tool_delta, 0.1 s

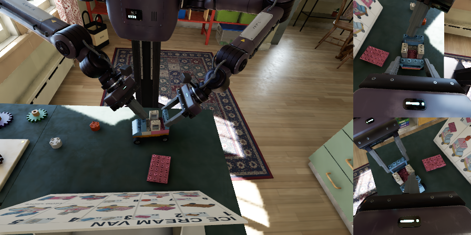R -67 444 429, 67 71 -24, -33 -1 -94, 0. L 13 463 452, -71 69 -15, -19 1 98, 63. Base. Camera 553, 7 72 69, 99 -10 0

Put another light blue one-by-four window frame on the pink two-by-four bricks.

R499500502500500500500 L492500507499499499490 B500500500
